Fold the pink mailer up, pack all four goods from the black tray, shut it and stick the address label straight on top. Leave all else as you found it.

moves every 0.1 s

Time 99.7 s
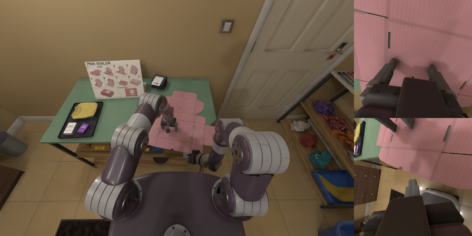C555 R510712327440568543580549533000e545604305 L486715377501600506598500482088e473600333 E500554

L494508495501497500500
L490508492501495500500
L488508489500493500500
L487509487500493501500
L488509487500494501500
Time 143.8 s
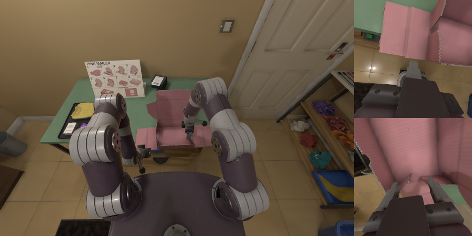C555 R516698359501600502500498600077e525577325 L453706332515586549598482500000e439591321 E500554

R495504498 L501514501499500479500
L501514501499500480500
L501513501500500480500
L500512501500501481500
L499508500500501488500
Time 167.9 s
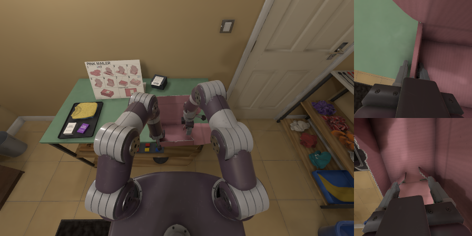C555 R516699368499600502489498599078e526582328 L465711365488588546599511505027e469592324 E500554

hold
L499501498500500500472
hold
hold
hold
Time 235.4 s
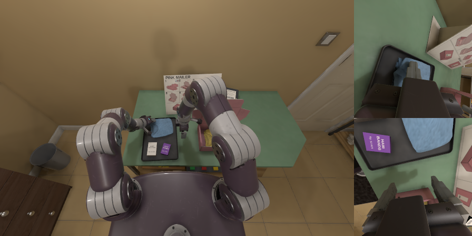C554 R508687361500599512495488599094e519571323 L457707395544565562577437512000e438609325 E500554

R451510516505494502500
R453512514505494502500
R456515513505494501500
R459523508504496501500
R464529503
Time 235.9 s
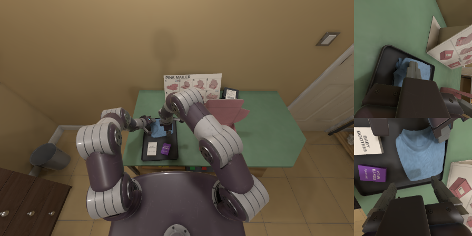C554 R483694369498598519485481597094e505584323 L457707395544565562577437512000e438609325 E500554

R478520501
hold
R500500499
hold
hold
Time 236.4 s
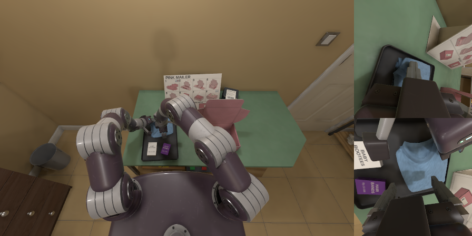C554 R475701369497598520485480597094e502590323 L457707395544565562577437512000e438609325 E500554

hold
R498512504498500500500
R497524508495500499500 L500499499
R498524507494500499500 L499501500
R499516504495500500500 L497503501
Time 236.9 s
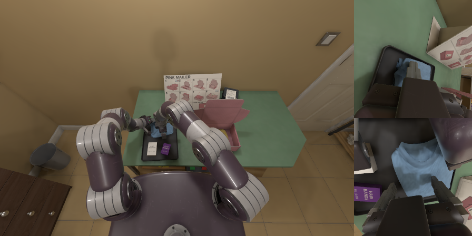C554 R474710372498599513485487598094e501600326 L457707395544565562577437512000e438609325 E500554

R500510501 L498503500
R501506500 L500504499
R500503500 L500503499499500500500
hold
hold
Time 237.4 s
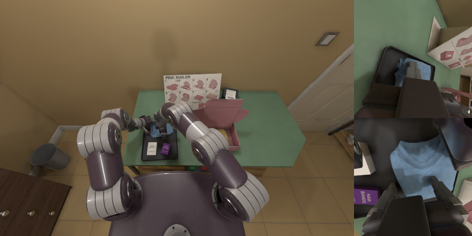C554 R473712373498599513485487598094e501603327 L456707396544565562576436512000e437610327 E500554

R500500504504500500500
R500497510508500501500
R498496515506500501500
R497497517
R496497521502500501500
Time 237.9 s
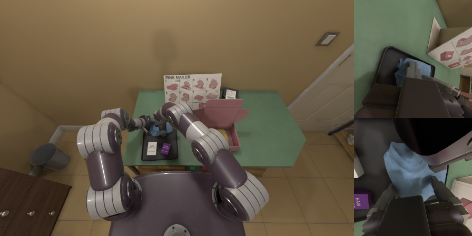C554 R473711379497598520485480597094e502604327 L456707396544565562576436512000e437610326 E500554

R497497521
R498495520503500500500
R498493518503500500500
R499494511
hold
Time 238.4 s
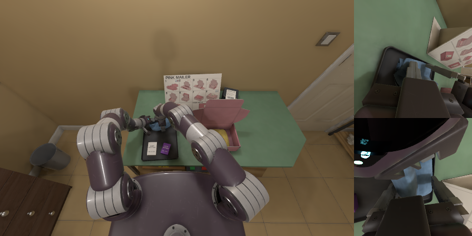C554 R472709387497597523485477596094e503609329 L456707396544565562576436512000e437610326 E500554

hold
hold
R500497501501500501460
R500496501501500501460 L501502498
R499494502501501501460 L498497497
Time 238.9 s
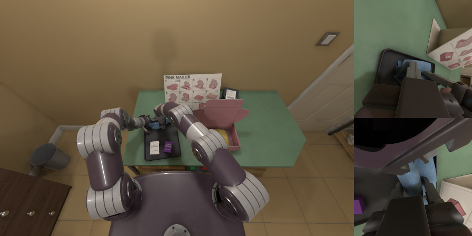C554 R472709387497597523484477596049e503609329 L455706397544565562577437511000e437610326 E500554

R498492503501501501490 L494489496500500500500
R498492502501501501490 L490482495
R500495498500501501490 L489480495
R501498497500500500461 L494486496
R501499499500500500500
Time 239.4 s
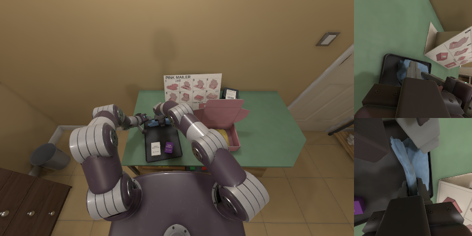C554 R471707388496597524485476596026e503607329 L451700394544565562577437512000e434603324 E500554

hold
hold
hold
hold
R502498498
hold
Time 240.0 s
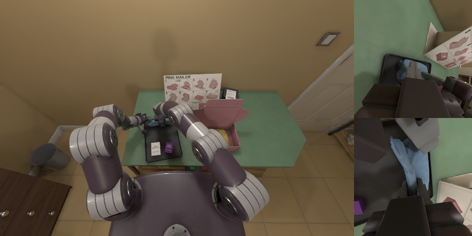C554 R472707388496597524485476596025e503607329 L451700394544565562577437511000e434603324 E500554

hold
hold
R503478497 L492490483
R506457494 L482482467
R515453486497503499500 L477477460
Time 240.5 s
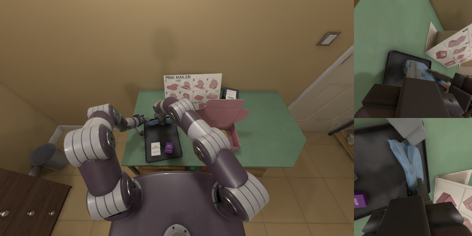C554 R473699386496597524485475596025e504598327 L447696387544565562577437512000e431598319 E500554

R524462477494506499500 L478478460
R531468472492507499500 L481479463
R536471470491508499500 L484480465498502500500
R540473470491507499500 L491482471493505504500
R542477471492506499500 L498486478488508507500
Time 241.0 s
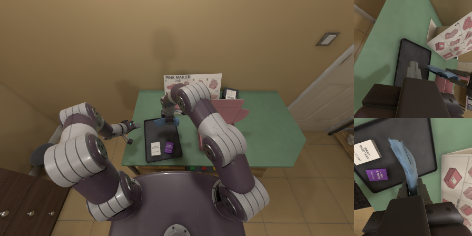C554 R489682374499599513497487599026e513575323 L437686370544568559578439512000e425584310 E500554

R545482475494504499500 L503488482486510509500
R549488479495502499500 L504487482485510509500
R552491482496500499500 L504486482485510510500
R552492484497500500500 L504486482485510510500
R553494489 L504486482486510509500
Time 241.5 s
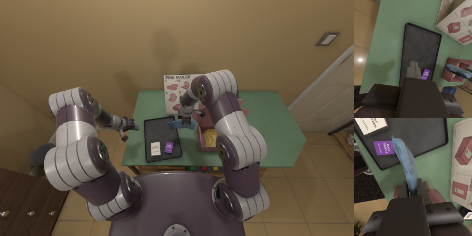C554 R513675364499600506500494600025e527563320 L438680360538587532589456511000e429569311 E500554

R554496494500500499500 L504486482485510509500
R555498498501500499500 L504486482485510509500
R554499501502500499500 L503485482485510509500
R555499502503500499500 L503485481485510509500
R555499502503500499500 L502486482486510509500
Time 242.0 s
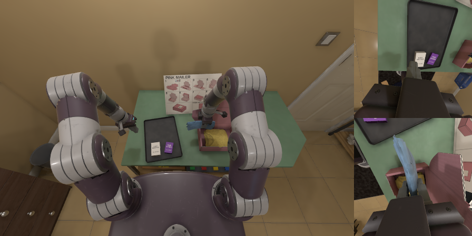C554 R542675363499600508500492600025e544560320 L439672351526596502596474504000e435560313 E500554

R554502503504500499500 L502491488491506506500
R553505505505500499500 L501496495
R552510506506500500500
R548513507507500500500
R531509505506500499500
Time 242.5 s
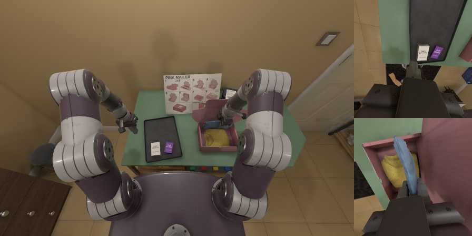C554 R569679367499599517500483599025e560563320 L440670348521597493598479501000e437558313 E500554

R512504501
hold
hold
hold
hold
